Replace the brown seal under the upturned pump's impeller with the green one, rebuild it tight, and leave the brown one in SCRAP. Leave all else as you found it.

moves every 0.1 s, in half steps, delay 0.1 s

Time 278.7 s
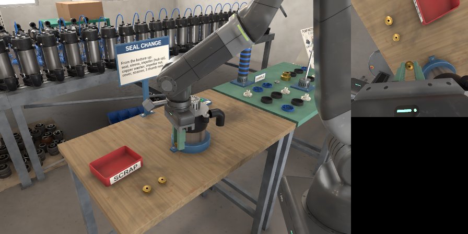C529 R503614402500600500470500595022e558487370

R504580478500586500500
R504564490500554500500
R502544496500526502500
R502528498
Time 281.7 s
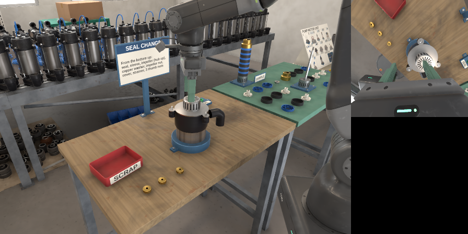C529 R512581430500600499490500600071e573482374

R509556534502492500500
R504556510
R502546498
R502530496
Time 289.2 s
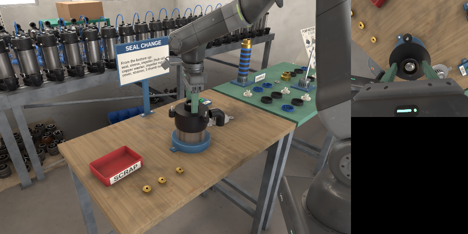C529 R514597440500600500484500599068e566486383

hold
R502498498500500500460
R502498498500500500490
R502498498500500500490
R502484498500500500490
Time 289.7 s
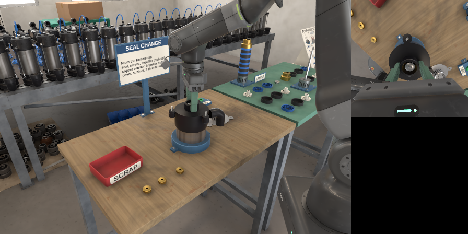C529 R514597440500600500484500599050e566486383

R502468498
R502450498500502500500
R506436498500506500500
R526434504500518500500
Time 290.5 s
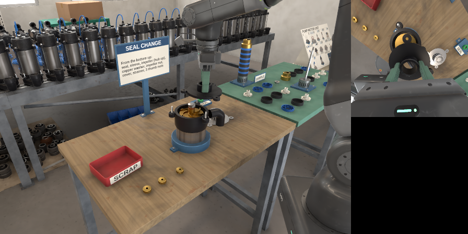C529 R528580443499600500508501600050e577481378

R626504530500552498500
R624524530500552500500
R618540528500552500500
R608560526500552498500
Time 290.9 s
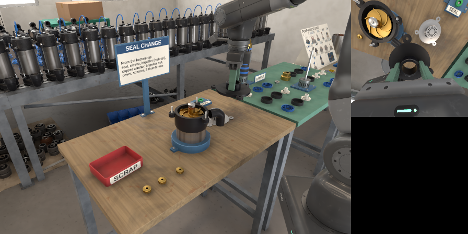C529 R554584450499600500545501589050e587479376

R594578522500550498500
R576596517500550498500
R558610513500552498500
R538614507500550500500
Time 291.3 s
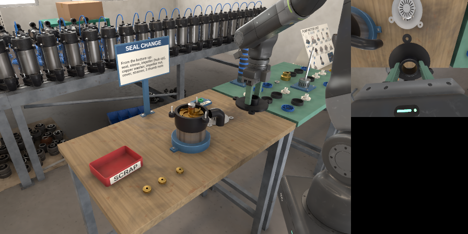C529 R573602455500600500575500566050e588481385

R522612502500546500500
R512592500500534500500
R504568498500520498500
R500542496
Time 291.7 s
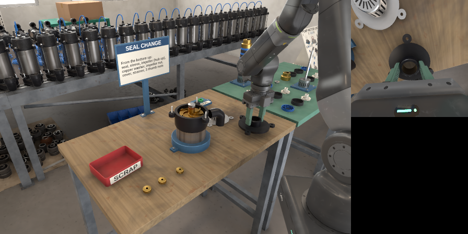C529 R577625456500600499591501541050e582489403

R498526498502502500500
R500510498
hold
R500498498
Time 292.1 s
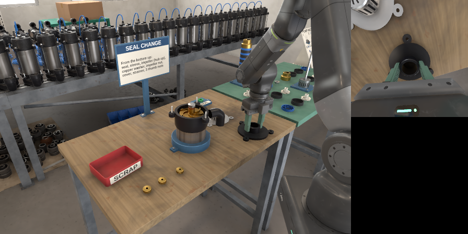C529 R577630456500600500592500539050e580492408

hold
R500502498500500500510
R500502498500500500509
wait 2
R500498498
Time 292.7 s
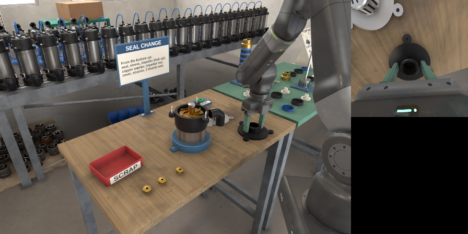C529 R577630456500600500592500539060e580492408

R500482498
R500460498500504500500
R490434496500528500500
R474414492500556500500
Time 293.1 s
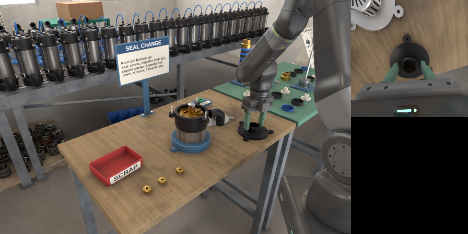C529 R577627456500600500592500539059e581490405

R448406485500578500500
R424408479500590500500
R406416474500594500500
R396426472498596502500
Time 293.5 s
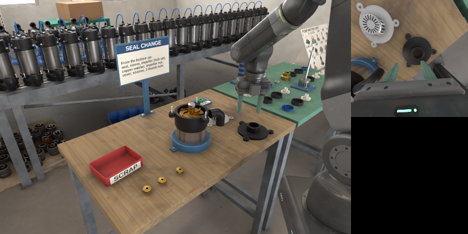C529 R567608453500600500599500487059e583483390

R390438470498596502500
R384446470500596500500
R381454468500596500500
R381464468500596502500
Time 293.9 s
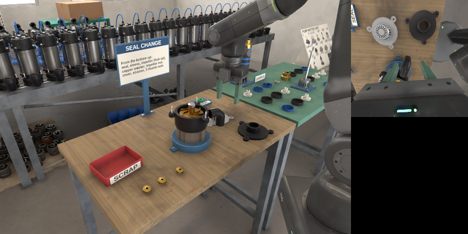C529 R544594447501600500567500426059e580482381

R388480470500588502500
R400494472500578502500
R428516481500560502500
R460532489500540502500
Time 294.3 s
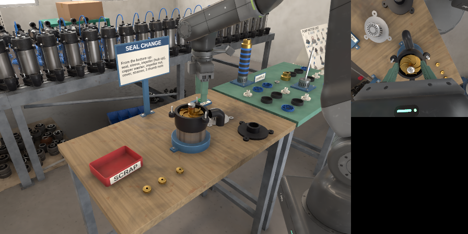C529 R520589441501600500509500400059e572484380

R486536496500520502500
R498528498
R502516498
R502506498500500500500
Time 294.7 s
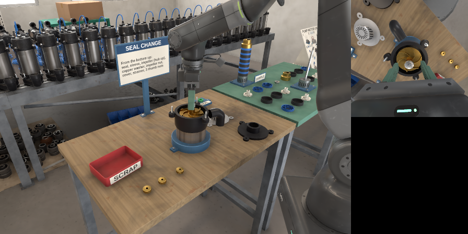C529 R514595440500600500490500401059e566486382

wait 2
R502498498500500500460
R502498498500500500460
R502498498500500500460
hold
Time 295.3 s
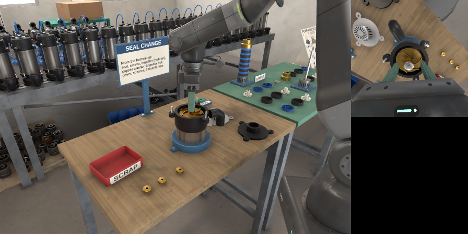C529 R514596440500600500490500401059e566486382

R500498498500500500460
R500498498500500500466
hold
hold
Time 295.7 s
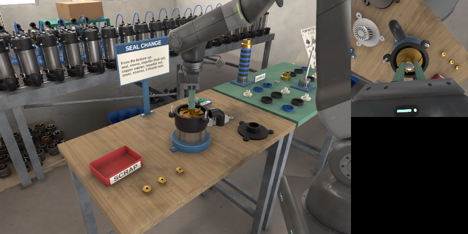C529 R514596440500600500490500401025e566486383

hold
hold
R500500496500482500500
R500500496500438500500
R500498496500398502500
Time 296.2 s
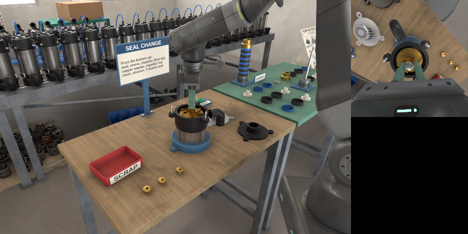C529 R514596440500600500494500400024e566486383

R500498496500382502500
R500498496500380500500
R500498496500382500500
R500498496500382500500
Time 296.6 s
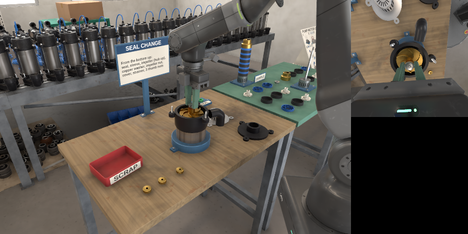C529 R514596440500600500567500426024e566486382

R500498496500380500500
R500500496500380500500
R500500496500380500500
R500500496500380500500
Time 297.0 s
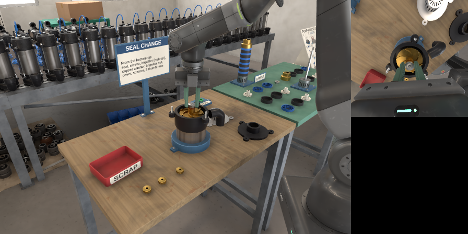C529 R514596440500600500600500504024e566486382

R500500496500380500500
R500500496500380500500
R500498496500382500500
R500498496500382500500
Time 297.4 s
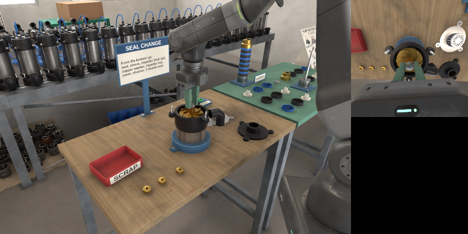C529 R514596440500600500561500579024e566486382

R500498496500380500500
R500498496500380500500
R500498496500380500500
R500498496500380500500
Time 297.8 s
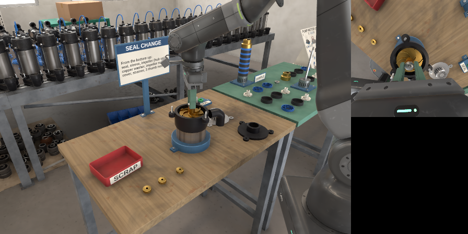C529 R514596440500600500479500598024e566486382

R500498496500380500500
R500498496500382500500
R500498496500382500500
R500498498500380500500
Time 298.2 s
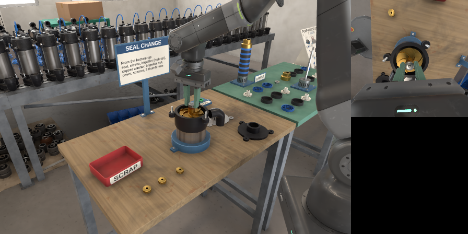C529 R514596440500600500412500547024e566486382

R500498498500380500500
R500500498500398500500
R500500496500444500500
hold
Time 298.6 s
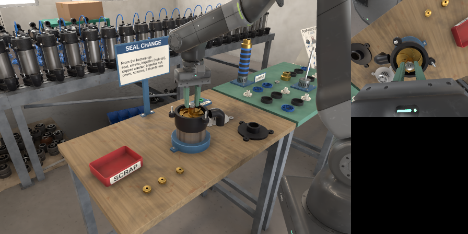C529 R514596440500600500406500466024e566486382

R500500496500498500500
hold
hold
R500500498500502500510
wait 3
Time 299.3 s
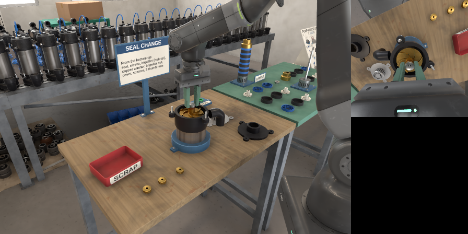C529 R514596440500600500409500459024e566486382

hold
R502498498
R502498498500518500500
R502498498500562500500
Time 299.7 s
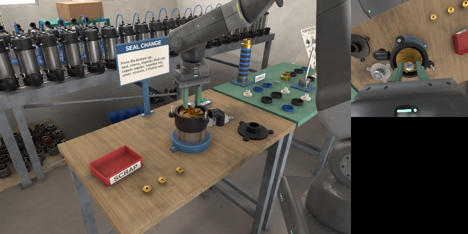C529 R514596440500600500409500459034e566486382

R502498498500600500500
R502498498500616500500
R502498498500618500500
R500498498500618500500
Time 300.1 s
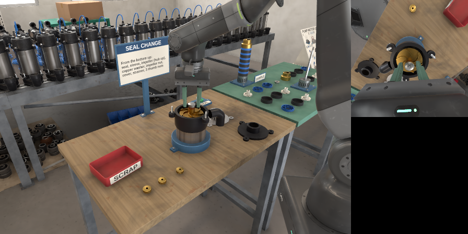C529 R514596440500600500402500521034e566486382

R500498498500618500500
R502500498500618500500
R502500498500618500500
R502498498500618500500
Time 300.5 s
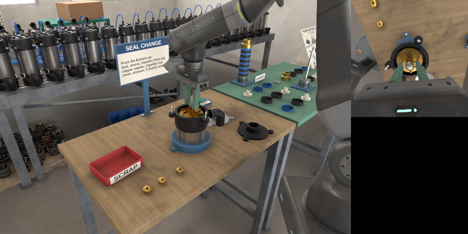C529 R514596440500600500453500588034e566486382

R500498498500618500500
R500498498500618500500
R502498498500618500500
R502498498500618500500
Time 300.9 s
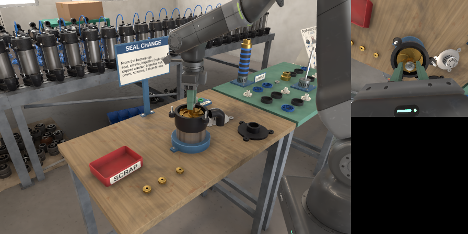C529 R514596440500600500537500593034e566486382

R502500500500618500500
R500500500500618500500
R502498498500618500500
R502498498500618500500
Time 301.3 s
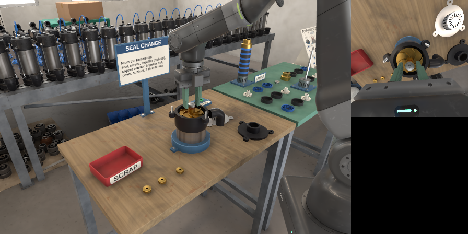C529 R514596440500600500595500531034e566486382

R502498498500618500500
R500498498500618500500
R500498498500616502500
R502500498500616502500
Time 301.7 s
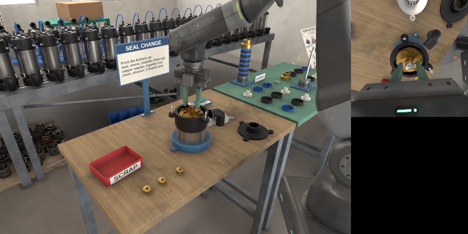C529 R514596440500600500585500447034e566486382

R502500498500618500500
R502498498500618500500
R500498498500600500500
R502498498500556500500
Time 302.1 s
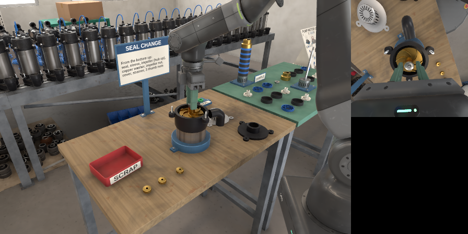C529 R514596440500600500514500401034e566486382

hold
hold
R500498498500500500465
hold
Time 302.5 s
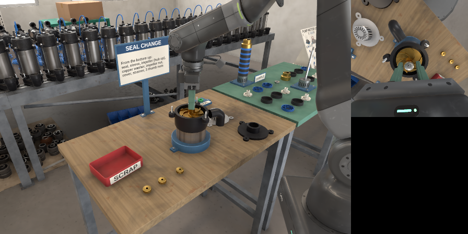C529 R514596440500600500490500401034e566486382

hold
hold
R502500496500496500500
R502500496500460500500
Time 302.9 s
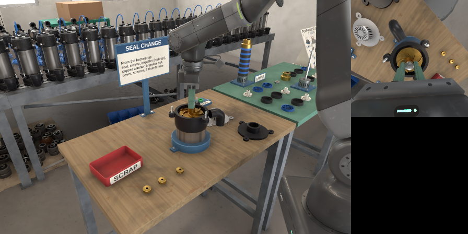C529 R514596440500600500489500401023e566486382

R502500496500414500500
R502500496500388500500
R502500498500382500500
R502500498500382500500
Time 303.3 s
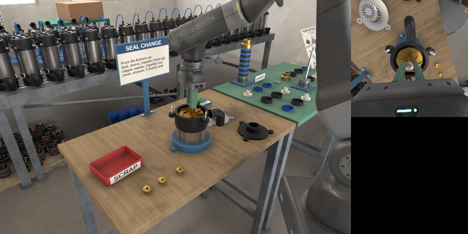C529 R514596440500600500540500408023e566486382

R502500498500382500500
R502500498500382500500
R500500498500382500500
R500500498500382500500
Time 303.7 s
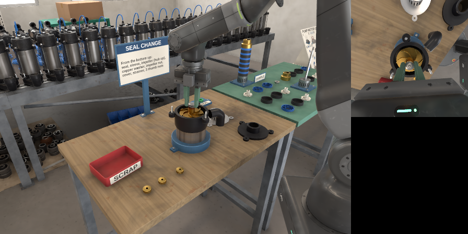C529 R514596440500600500596500472023e566486382

R500500498500382502500
R500500498500382502500
R500500498500382500500
R500500498500382500500
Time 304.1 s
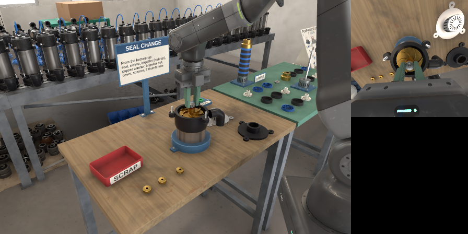C529 R514596440500600500583500555023e566486382

R500500498500382500500
R500500498500382500500
R500500498500382500500
R500500496500382500500
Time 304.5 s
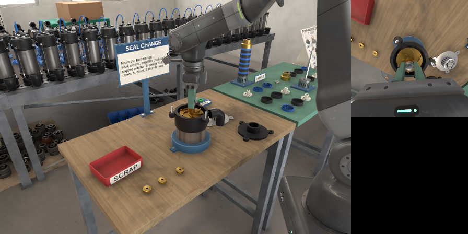C529 R514596440500600500511500599023e566486382

R500500496500382500500
R500500496500382500500
R500500496500382500500
R500500496500382500500
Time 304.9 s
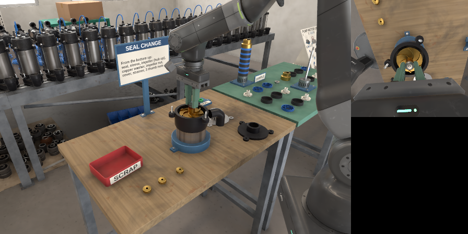C529 R514596440500600500431500572023e566486382

R500500496500382500500
R500500496500382500500
R500500496500384500500
R500500496500420500500
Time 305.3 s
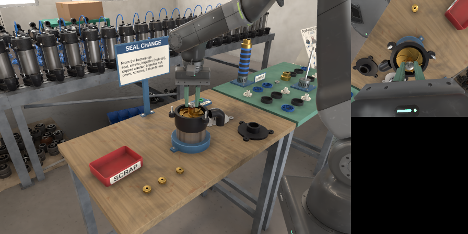C529 R514596440500600500400500494023e566486382

R500500496500468500500
R500500496500494500500
hold
R500498498
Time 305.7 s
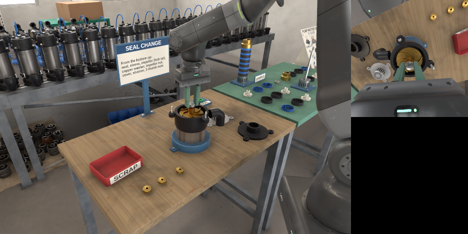C529 R514596440500600500409500459023e566486382

hold
hold
hold
R502498498500500500500
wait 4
R500498498500500500511
hold
hold
hold
